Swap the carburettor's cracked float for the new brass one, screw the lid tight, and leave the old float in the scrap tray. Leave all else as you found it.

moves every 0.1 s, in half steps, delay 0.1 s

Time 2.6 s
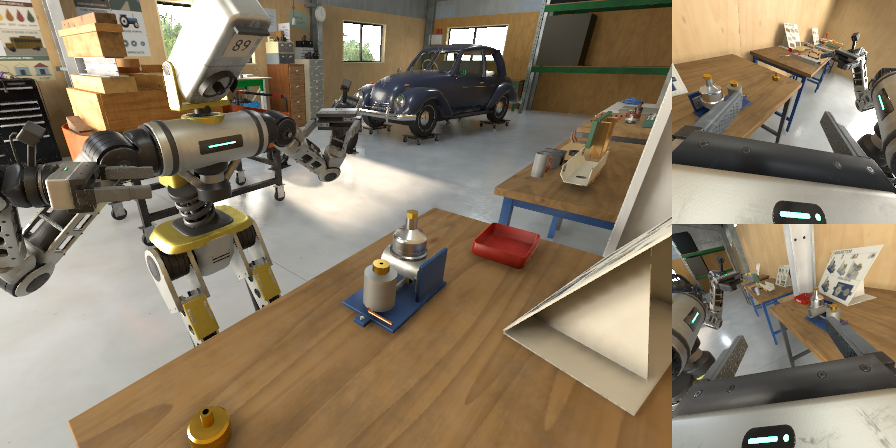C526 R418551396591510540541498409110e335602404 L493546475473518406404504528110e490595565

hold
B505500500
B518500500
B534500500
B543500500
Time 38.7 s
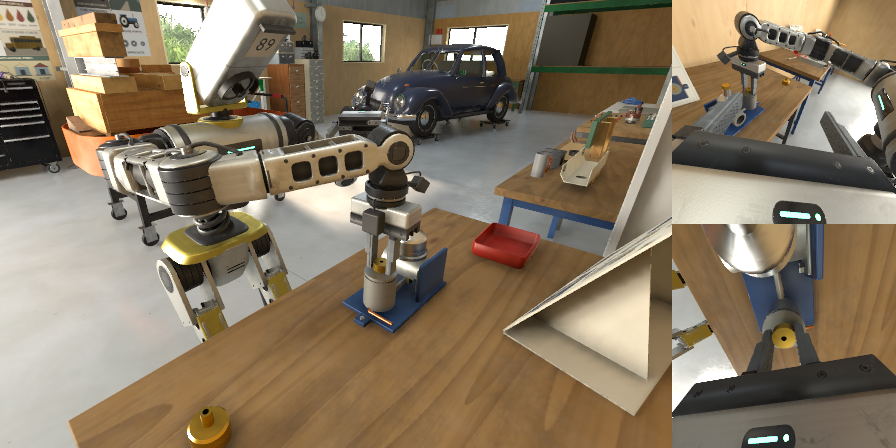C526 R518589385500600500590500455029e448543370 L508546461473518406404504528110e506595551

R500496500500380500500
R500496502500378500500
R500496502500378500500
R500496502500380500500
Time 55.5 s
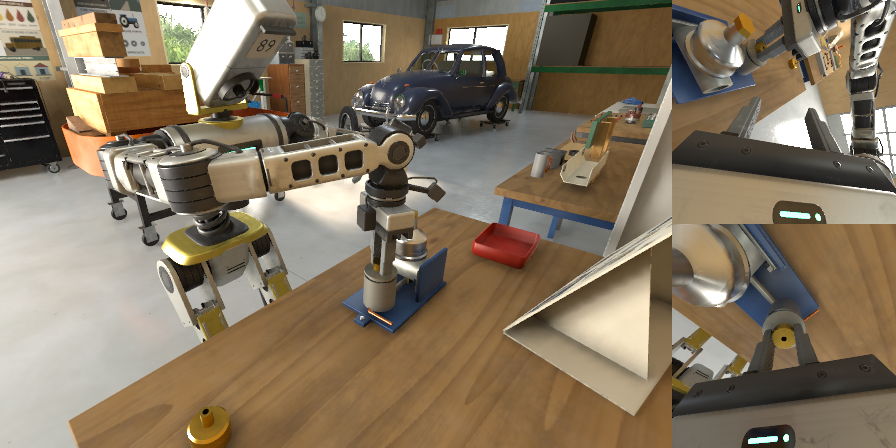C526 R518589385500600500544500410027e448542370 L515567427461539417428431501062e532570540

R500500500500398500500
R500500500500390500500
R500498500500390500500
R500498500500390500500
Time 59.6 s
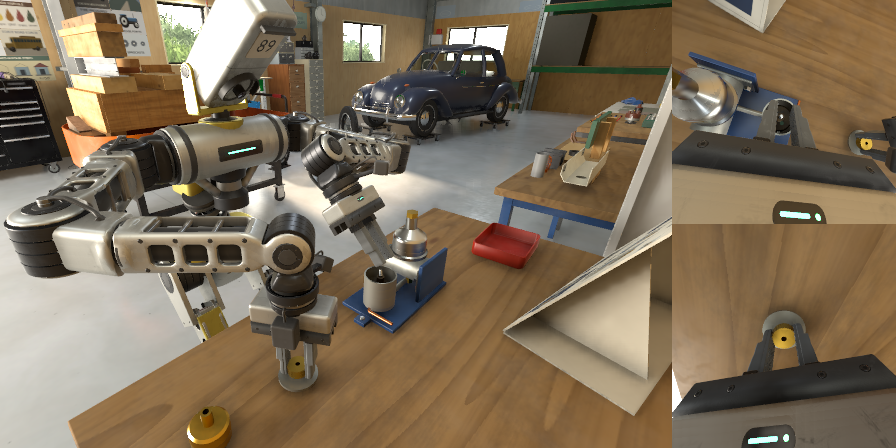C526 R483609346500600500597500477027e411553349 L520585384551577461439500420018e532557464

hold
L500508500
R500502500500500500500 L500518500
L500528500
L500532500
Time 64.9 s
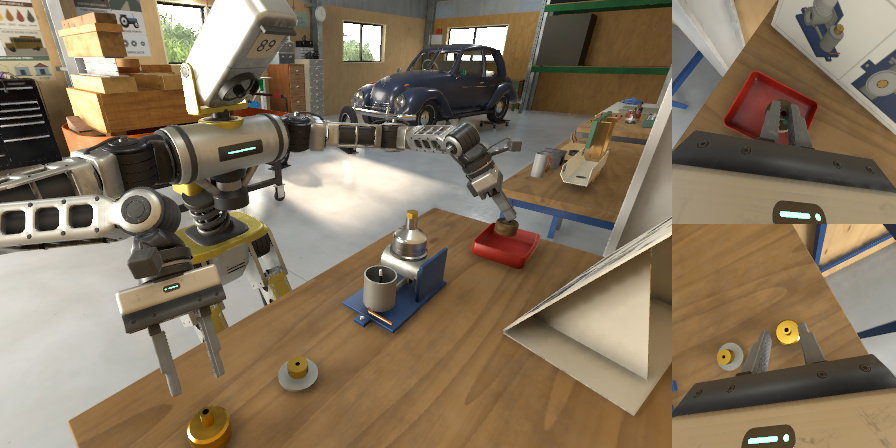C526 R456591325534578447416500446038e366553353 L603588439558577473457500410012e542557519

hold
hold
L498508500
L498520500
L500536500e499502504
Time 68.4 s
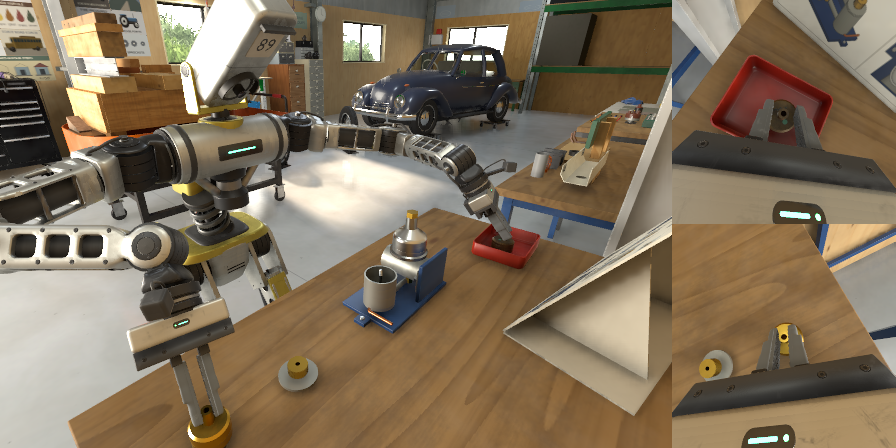C526 R459600322535578447417500445013e368555352 L603599439558577473457500410029e541560520

R535462539502484502500 L473444513
R556454560502476502500e539484485 L455428522497500495500
R569452574502470502500 L441418530495500493516
R576452584502468500500 L437422533498500491500
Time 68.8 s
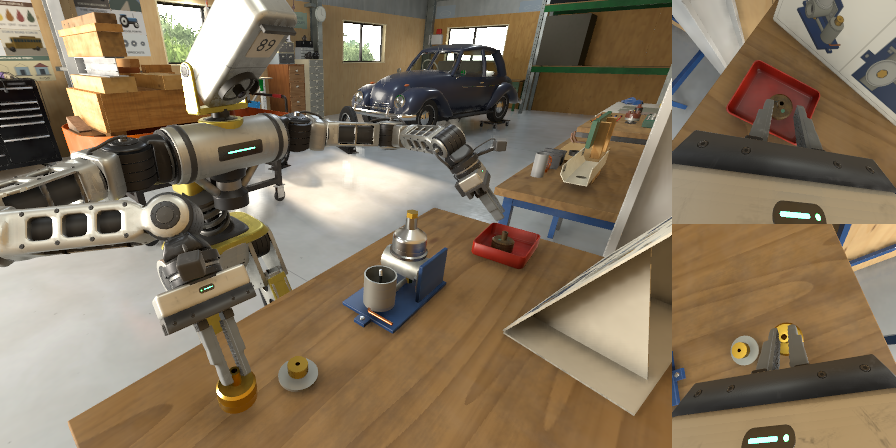C526 R470591334542579455427499432013e376552349 L594584444561574471457499410044e540556528

R581456589502466500500 L439432529497500493506
R583460589502466500500 L453452522499500496500
R585462590500466500500e581482493 L473470515498500498500
R584464591500466498500e580478497 L489488506
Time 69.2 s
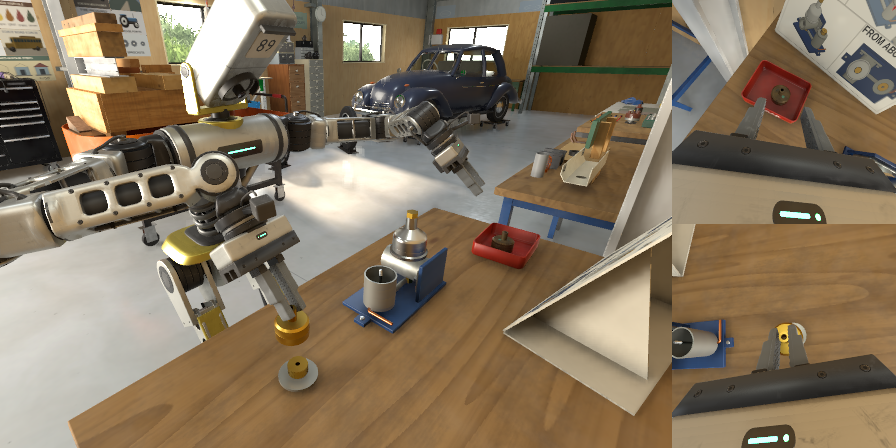C526 R488582353551580467446500416013e393550347 L584573449564571469457500410050e537553534

R582464591501466496500 L496496501
R572468581499468496500
R561472567498474498500
R544478547498482498500
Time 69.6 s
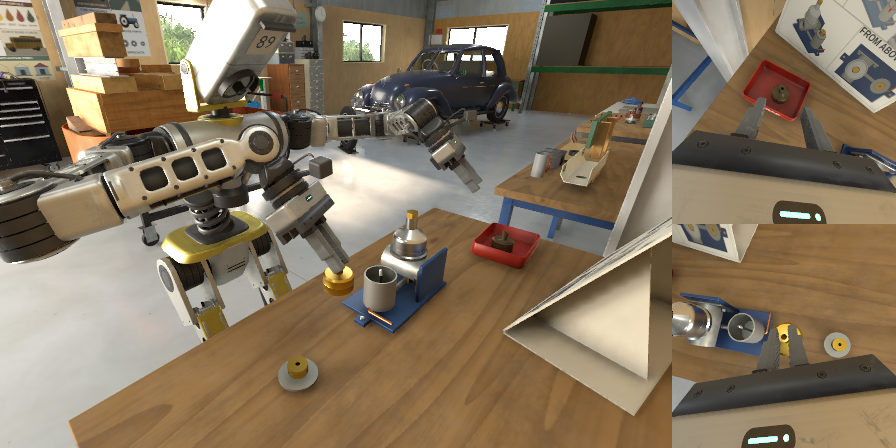C526 R503575371559578479467500406013e409546348 L583572449564571469457500410050e537552535

R527488530500488498500
R512494512500494498500
R505498505
hold
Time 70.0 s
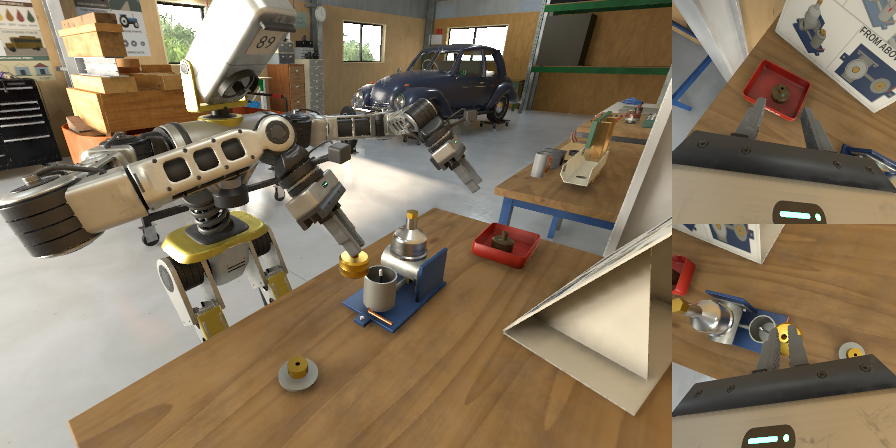C526 R507573375560578483472500404013e413546349 L583572449564571469457500410050e537552535

hold
hold
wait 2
R511502508
R523504519
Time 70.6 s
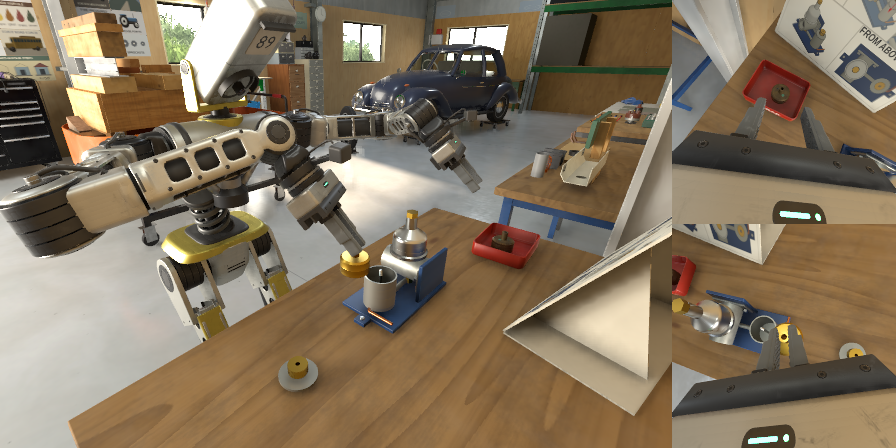C526 R507573375560578483472500404013e413546349 L583572449564571469457500410050e537552535

R539508530
R550510538
R546514535
R535518529
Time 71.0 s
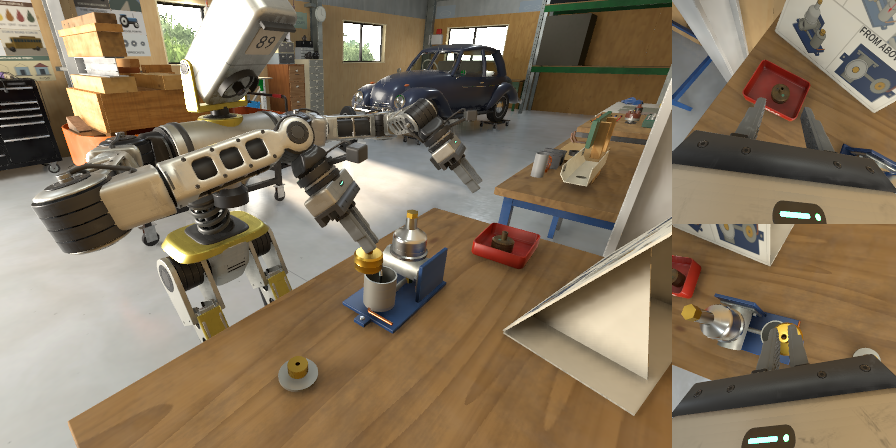C526 R516575382560578483472500404013e425546353 L583572449564571469457500410050e537552535

R519522516 L500500500
R507524505
R502528500
R500534500
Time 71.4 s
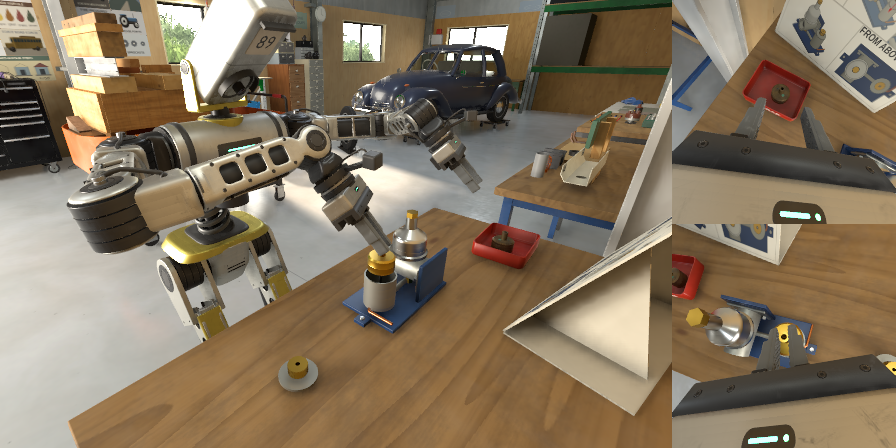C526 R520580385560578482472500404013e427549355 L583572449564571469457500410050e537552535

R500540500
R498544500
R500544500
R500540500
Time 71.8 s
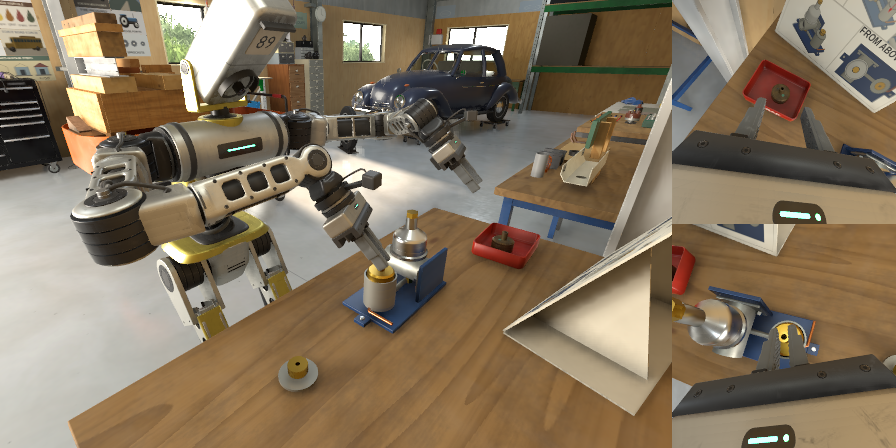C526 R520588385560578483472500404013e427553354 L583572449564571469457500410050e537552535

R500530500
R500522500
R498512500
R500506500
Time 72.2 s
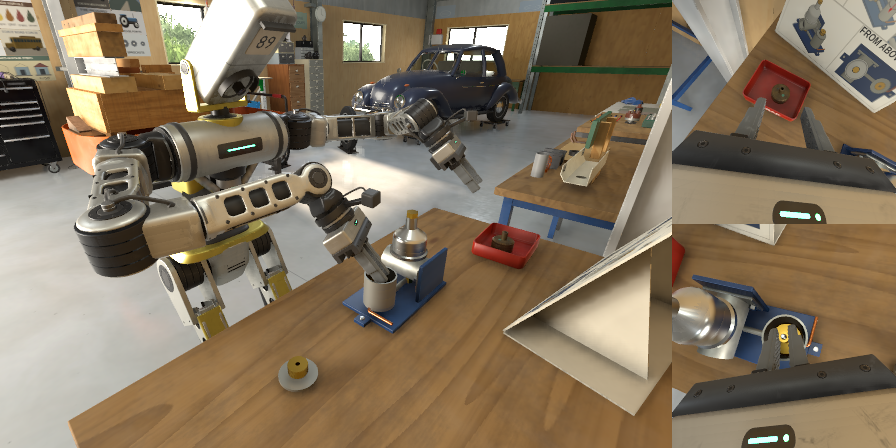C526 R520595385560578483472500404013e426557355 L583572449564571469457500410050e537552535

R500502500
hold
hold
R500502500500500500510
R500502500500500500506
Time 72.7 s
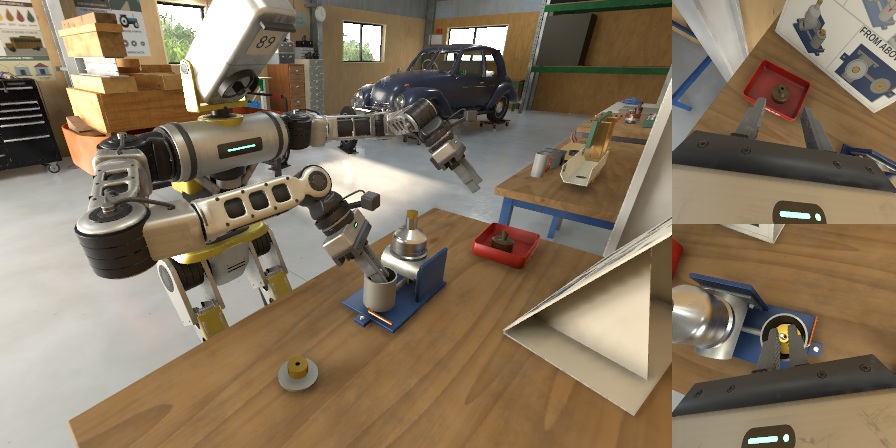C526 R520595385561578483472500404013e426557355 L583572449564571469457500410050e537552535

hold
hold
R500496500
R500490500
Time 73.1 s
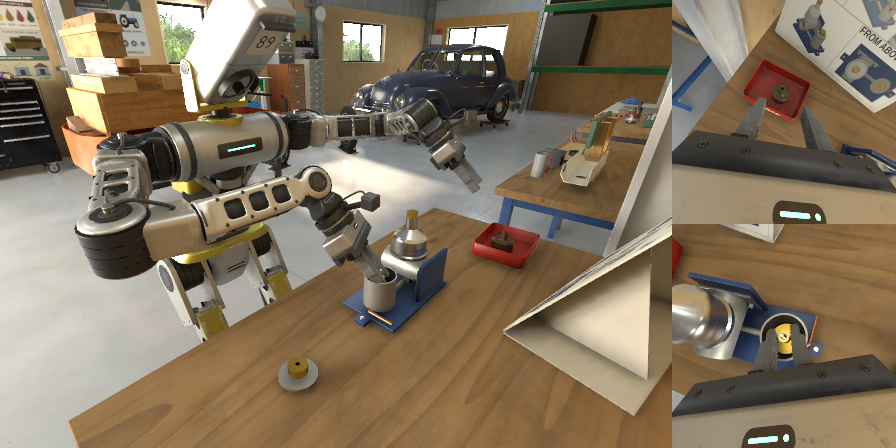C526 R520596385561578483472500404019e426557355 L583572449564571469457500410050e537552535

R500480500e500480498
R498470500e500474498
R493462495497494506500e498472498
R484460487492484511500
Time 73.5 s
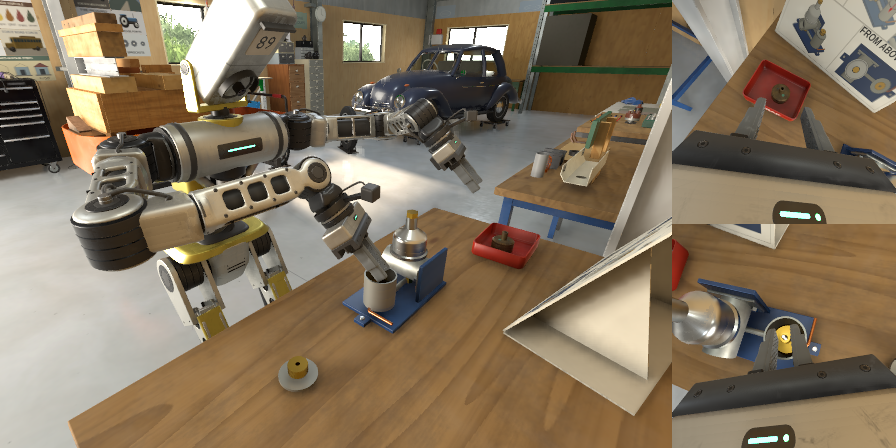C526 R519591385560578483473500404019e426554354 L583572449564571469457500410050e537552535

R471468472484470519500
R455482457478454530500
R444498442474442538504
R437512435474432542500
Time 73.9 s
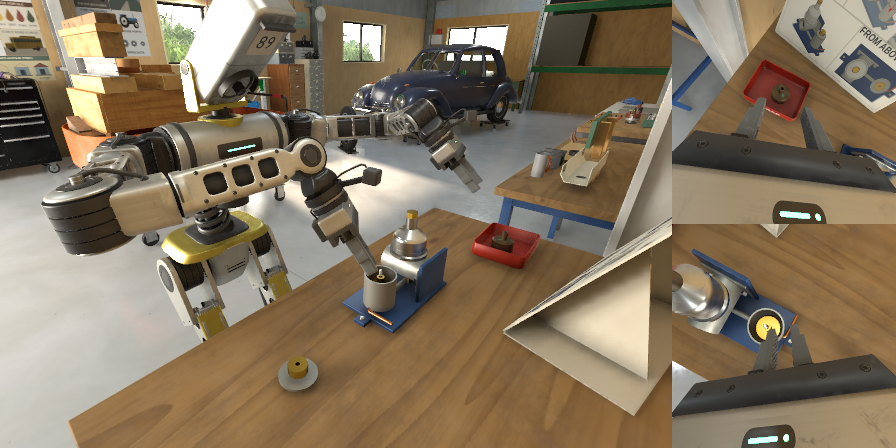C526 R512585377550586487500484401019e422547352 L583572449564571469457500410050e537552535

R434522430476424542512
R434528428480420541500
R434532428484418540511
R436532431491418539500
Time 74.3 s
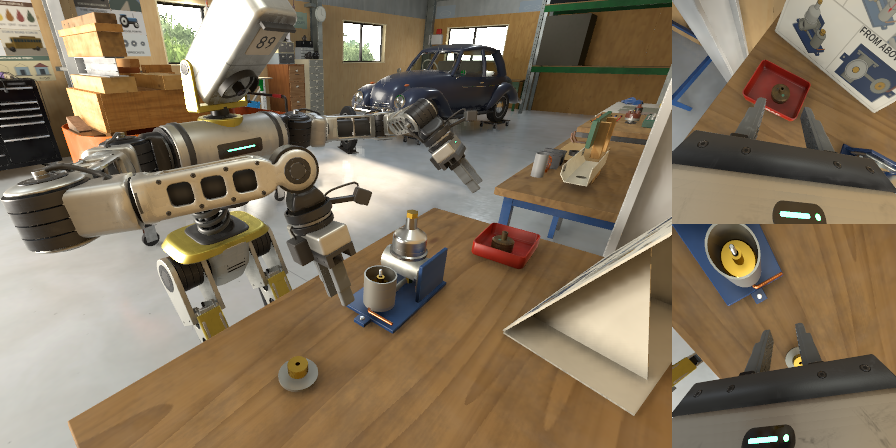C526 R498590362528596493557478421043e414545350 L583572449564571469457500410050e537552535

R441532436495422536504
R448530443498430530500
R460524456499446524500
R475516471499464516500
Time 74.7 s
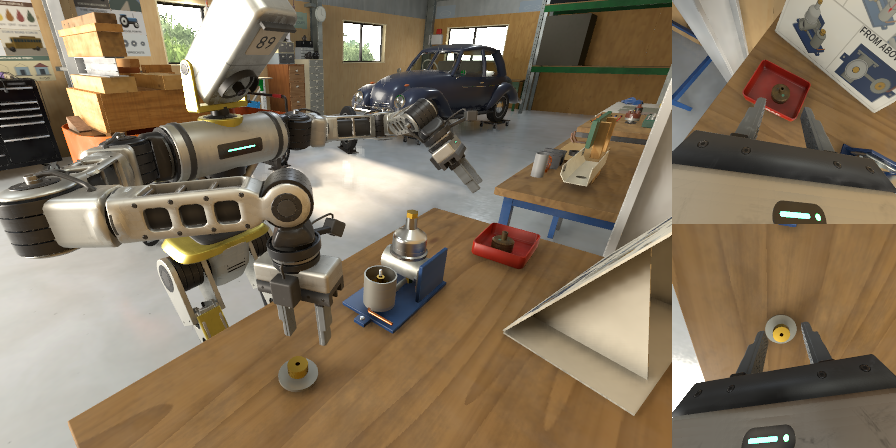C526 R485597348504600500594497467047e411546349 L583572449564571469457500410050e537552535

R487510485500478508500
hold
R498502498
hold
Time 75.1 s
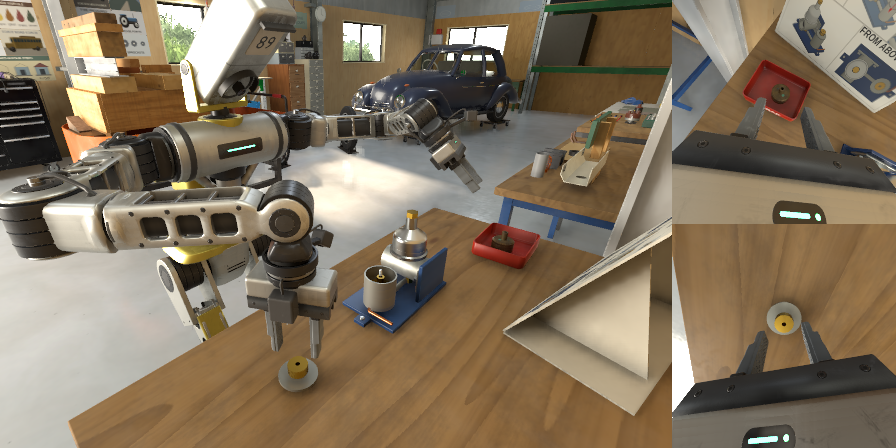C526 R483598346500600500597500477047e411547349 L583572449564571469457500410050e537552535

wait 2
R500508500
R500518500
R498530500
R498536500
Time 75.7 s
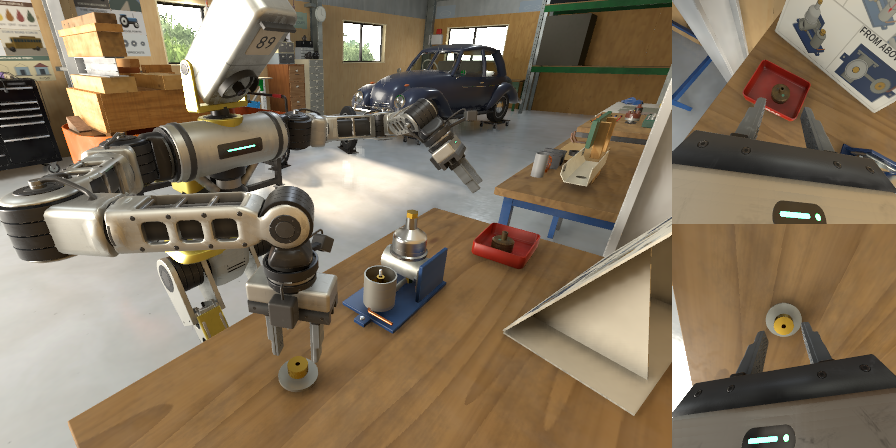C526 R483602346500600500597500476047e411548349 L583572449564571469457500410050e537552535

R500536500
R500530500
R500522500
R500512500
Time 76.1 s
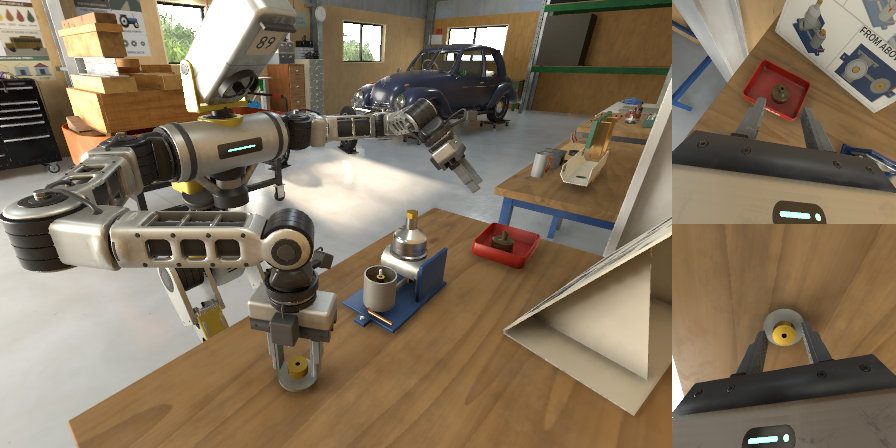C526 R483608346500600500597500476047e411551349 L583572449564571469457500410050e537552535

R500506500
hold
hold
hold
R500500500500500500460
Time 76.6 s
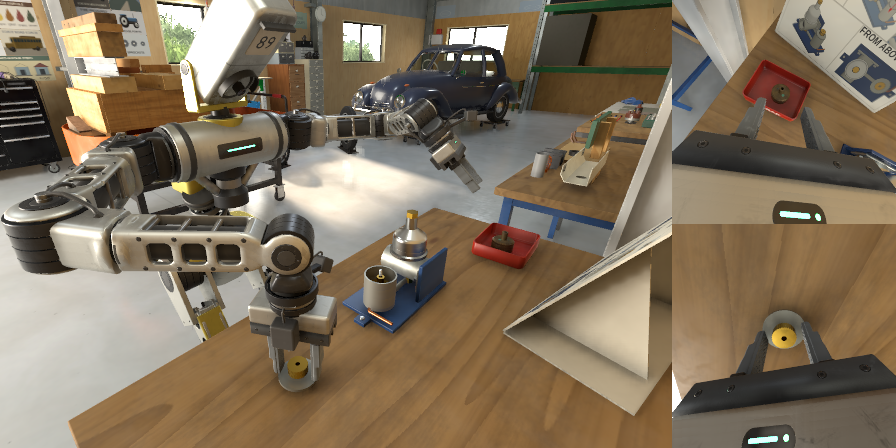C526 R483609346500600500597500476047e411552349 L583572449564571469457500410050e537552535

R500500500500500500460
R500500500500500500468
hold
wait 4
R502492502500496500500
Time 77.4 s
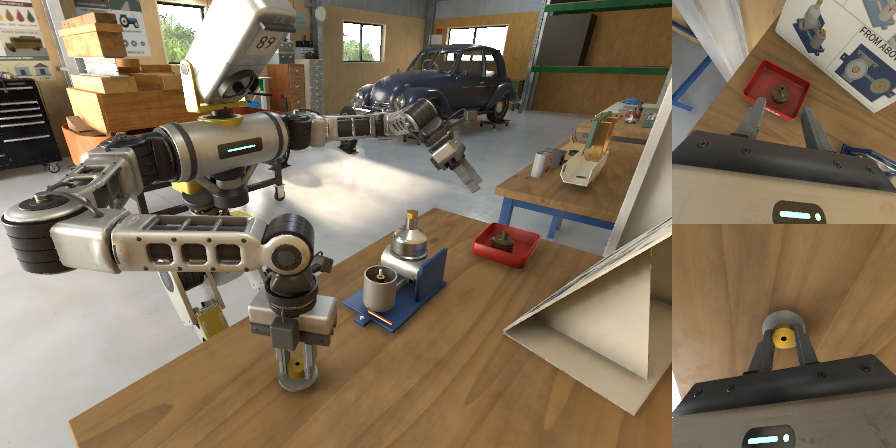C526 R483609346500600500597500476027e411552349 L583572449564571469457500410050e537552535

R505482507500490500500
R517462518500474500500
R529446532500456500500
R546432549500436500500
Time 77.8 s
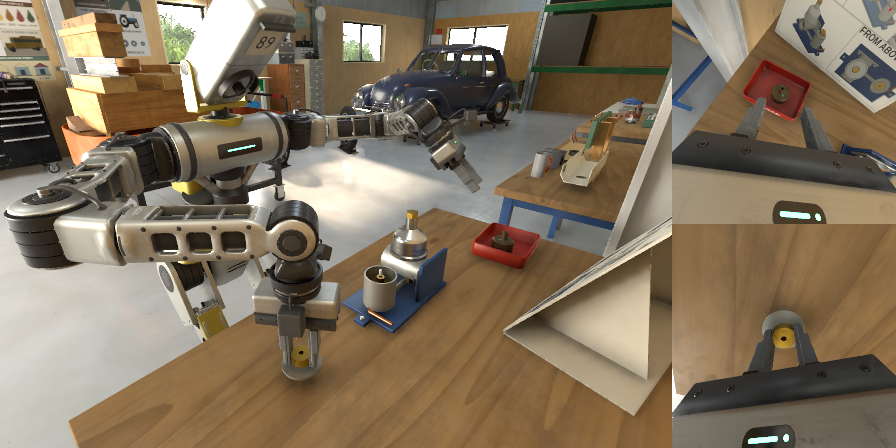C526 R485604349500600500600500490027e412550349 L583572449564571469457500410050e537552535

R557428562500420500500
R566432572500412500500
R572440579500410500500
R576452584500410500500
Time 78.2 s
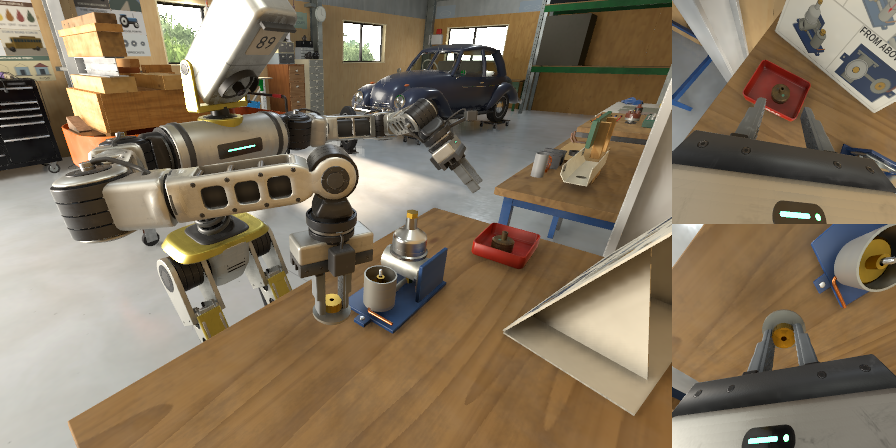C526 R500588365500600500584500555027e429542356 L583572449564571469457500410050e537552535

R575466586500410500500
R570482579498418498500
R559496564498430498500
R540506544500450500500
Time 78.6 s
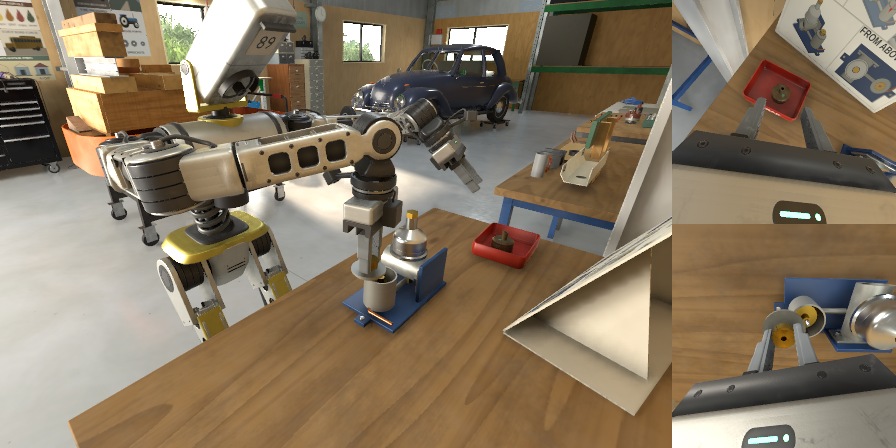C526 R513583380500600500543500590027e442540365 L583572449564571469457500410050e537552535

R525510527500470500500
R512506512500486500500
R503502505500494500500
hold
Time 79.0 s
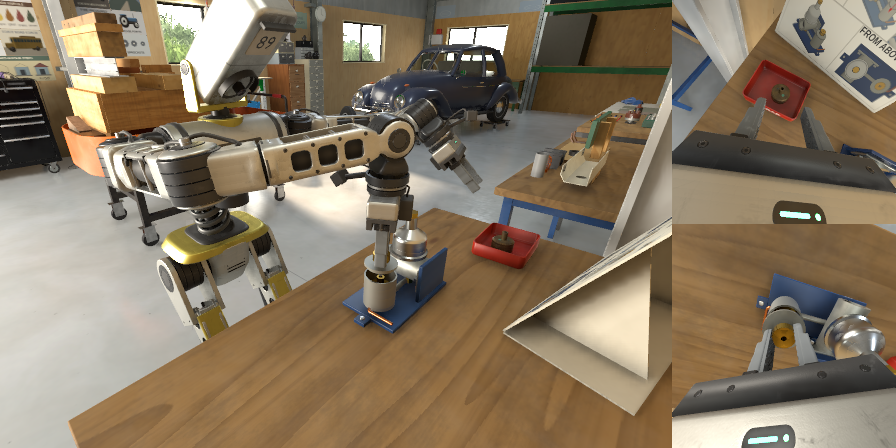C526 R518585385500600500523501597027e448540371 L583572449564571469457500410050e537552535

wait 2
R500502500
R500506500
R500510500
R500512498
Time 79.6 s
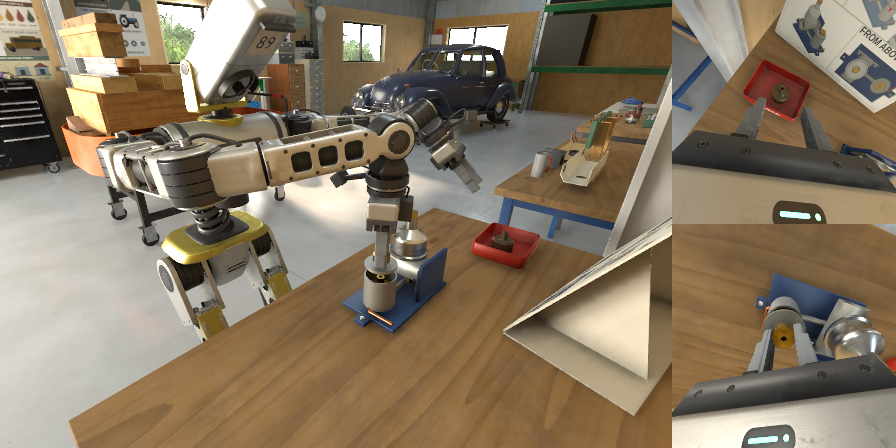C526 R518586385500600500523501597027e448541371 L583572449564571469457500410050e537552535

R500512500
R500512500
R500510500
R500506500
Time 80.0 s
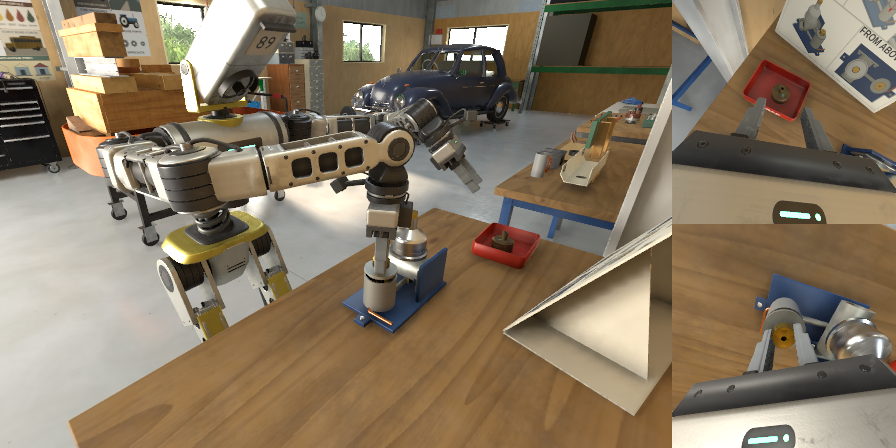C526 R518589385500600500523500597027e448542370 L583572449564571469457500410050e537552535

R500502500
hold
hold
R500500500500532500500
R500500500500568500500
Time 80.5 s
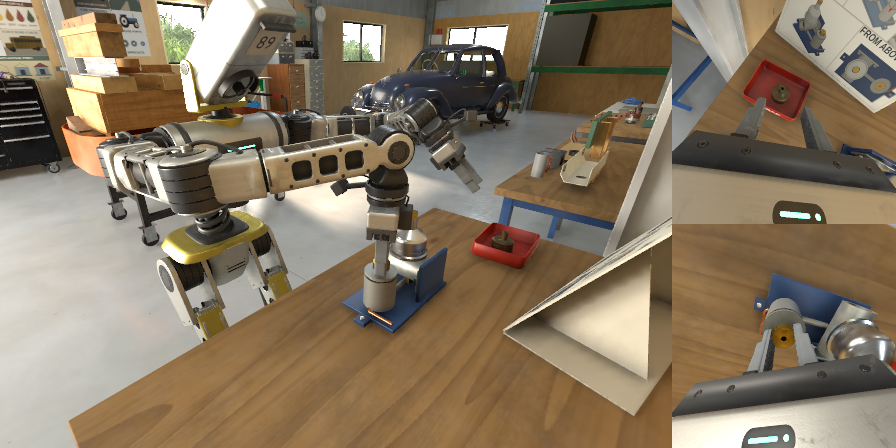C526 R518589385500600500523500597027e448542370 L583572449564571469457500410050e537552535

R500500500500596500500
R500500500500610500500e498492500
R500500500500616500500
R500500500500618500500
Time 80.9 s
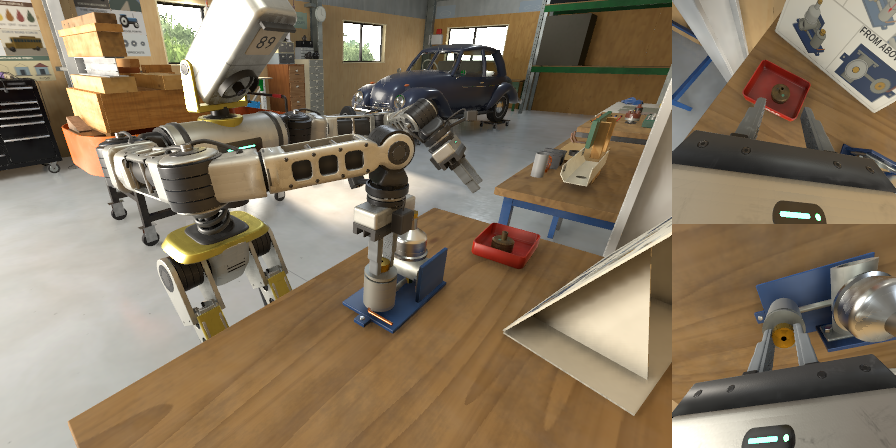C526 R518589385500600500583500555027e448541370 L583572449564571469457500410050e537551535

R500500500500618500500
R500500500500618500500
R500500500500618500500
R500500500500620500500
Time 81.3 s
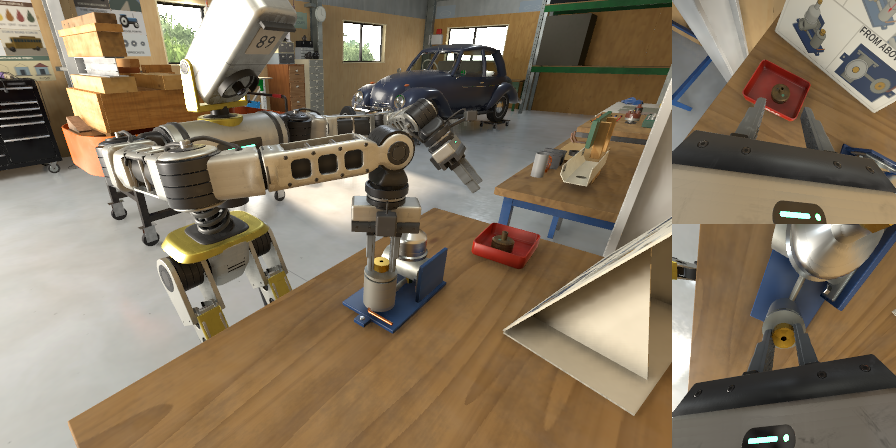C526 R518589385500600500596500471027e448541370 L583572449564571469457500410050e537552535

R500500500500620500500
R502500500500618500500
R502500500500618500500
R502500500500618500500
